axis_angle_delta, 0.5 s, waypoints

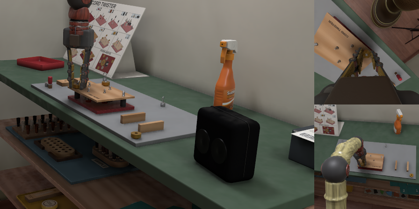R 530 116 79, -1 -1 -100, -82 58 0, 26. Base. Camera 68 -1362 435, 44 86 -26, 89 -44 7

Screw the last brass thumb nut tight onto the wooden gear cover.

position: 0.0 0.0 0.4; rotation: -0.18 0.15 -0.97 0.4; gripper: 4.1
base: 0.0 0.0 0.0
